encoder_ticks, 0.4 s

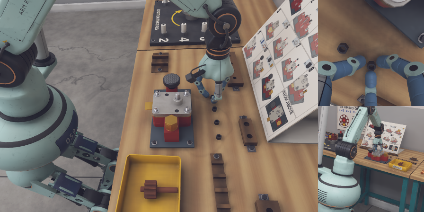R joints -10 27 93 -2 49 -93, 502 94 835, 1 1 -100, -25 97 0, 19, tips 0 -17 146, 15 9 146, -15 8 146. Torso joints 162. Base. Camera 467 -460 1359, -16 67 -72, 98 17 -7
1932,2352,3103,2023,2608,989,19,0,-17,146,15,9,146,-15,8,146,162,0,0,2048

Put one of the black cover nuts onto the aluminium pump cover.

1932,2354,3103,2024,2606,987,0,0,-8,147,8,4,147,-8,4,147,162,0,0,2048
